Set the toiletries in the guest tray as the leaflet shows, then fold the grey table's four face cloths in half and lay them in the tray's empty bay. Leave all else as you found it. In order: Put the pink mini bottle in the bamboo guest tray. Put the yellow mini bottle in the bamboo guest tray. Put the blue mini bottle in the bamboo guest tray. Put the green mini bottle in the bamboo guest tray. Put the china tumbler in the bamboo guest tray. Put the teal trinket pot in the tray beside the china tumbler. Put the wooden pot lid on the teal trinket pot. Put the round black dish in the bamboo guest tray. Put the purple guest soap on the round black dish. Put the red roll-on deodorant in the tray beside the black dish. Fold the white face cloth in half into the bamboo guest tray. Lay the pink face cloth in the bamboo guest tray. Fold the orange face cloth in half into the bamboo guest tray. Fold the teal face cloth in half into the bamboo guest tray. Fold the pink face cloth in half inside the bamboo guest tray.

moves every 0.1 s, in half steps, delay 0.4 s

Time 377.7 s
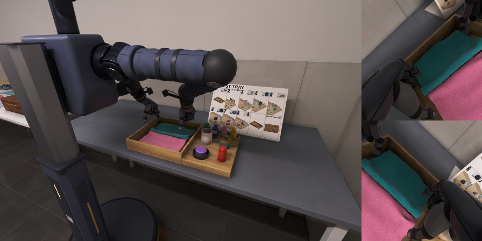C526 R499598451487598489521514597055t515499624i515594625m507544574r490540566l479539560e521516362 L455598471501598482441486420055t515501624i515406626m506456574r490460566l479461559e380572510

R502486500 L498488502e506484509
R500496500500500500500
hold
hold
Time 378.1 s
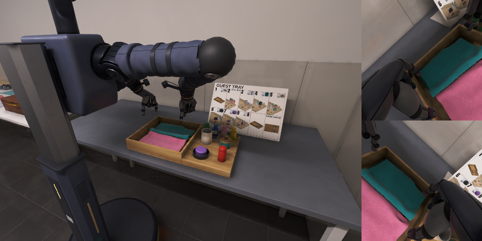C526 R500591451487599492521510597055t515499624i515594625m507544574r490540566l479539560e518511358 L453591473503599485441490420055t515501624i515406626m506456574r490460566l479461559e383565515

B499500500
B491500500
B476500500
B460500498
B450500497
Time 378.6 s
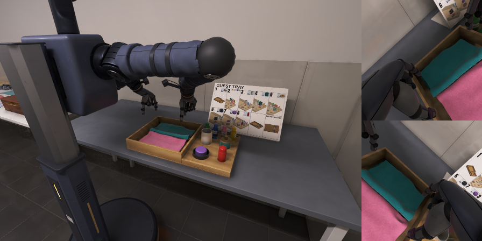C526 R500591451487599492521510597055t515499624i515594625m507544574r490540566l479539560e518511358 L453590472503599485441490420055t515501624i515406626m506456574r490460566l479461559e383565515

B448500497
L498498498 B453500498
B464500498
B480500499
